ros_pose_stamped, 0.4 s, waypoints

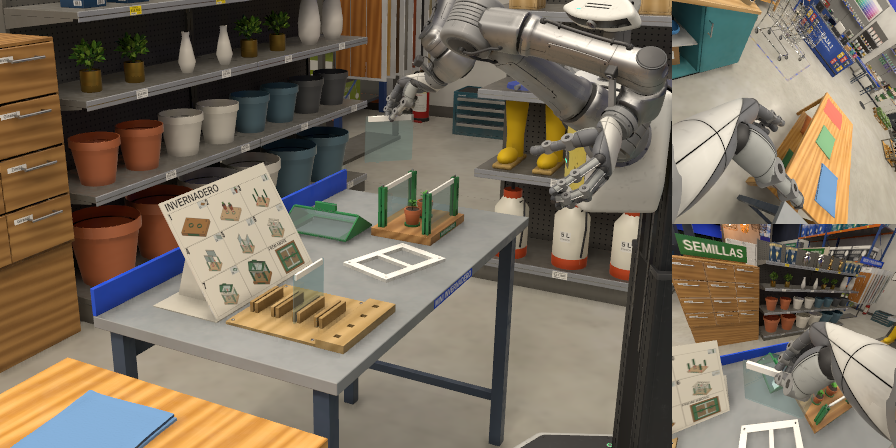R 551 -193 401, 49 5 -87, 36 -92 15, 0, tips 18 45 131, 24 60 134, 7 60 133, -11 46 60. L 283 546 466, 93 3 -36, 19 -88 43, 104, tips 9 10 133, 25 -112 135, 6 -113 135, -11 -113 131. Base. Camera 545 2024 865, 6 -94 -32, -100 -7 -1
right_pose: {position: {x: 0.5508, y: -0.1929, z: 0.4015}, orientation: {x: 0.947, y: 0.195, z: 0.254, w: 0.024}}
right_gripper: {position: 0.0000}
right_thumb: {thumb_x: 0.0179, thumb_y: 0.0449, thumb_z: 0.1311}
right_index: {index_x: 0.0245, index_y: 0.0601, index_z: 0.1339}
right_middle: {middle_x: 0.0068, middle_y: 0.0596, middle_z: 0.1326}
right_ring: {ring_x: -0.0110, ring_y: 0.0463, ring_z: 0.0604}
left_pose: {position: {x: 0.2831, y: 0.5461, z: 0.4664}, orientation: {x: 0.798, y: 0.205, z: 0.552, w: 0.126}}
left_gripper: {position: 0.1037}
left_thumb: {thumb_x: 0.0088, thumb_y: 0.0099, thumb_z: 0.1331}
left_index: {index_x: 0.0249, index_y: -0.1125, index_z: 0.1348}
left_middle: {middle_x: 0.0065, middle_y: -0.1125, middle_z: 0.1353}
left_ring: {ring_x: -0.0114, ring_y: -0.1132, ring_z: 0.1313}
base: {forward: 0.0000, left: 0.0000, turn_left: 0.000}

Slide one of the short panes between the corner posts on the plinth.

right_pose: {position: {x: 0.5012, y: -0.3305, z: 0.3712}, orientation: {x: 0.962, y: 0.063, z: 0.254, w: 0.072}}
right_thumb: {thumb_x: 0.0209, thumb_y: 0.0879, thumb_z: 0.1011}
right_index: {index_x: 0.0203, index_y: 0.0343, index_z: 0.1195}
right_middle: {middle_x: 0.0045, middle_y: 0.0366, middle_z: 0.1167}
right_ring: {ring_x: -0.0110, ring_y: 0.0459, ring_z: 0.0605}
left_pose: {position: {x: 0.2831, y: 0.5450, z: 0.4672}, orientation: {x: 0.798, y: 0.205, z: 0.553, w: 0.126}}
base: {forward: -0.0001, left: 0.0002, turn_left: 0.000}
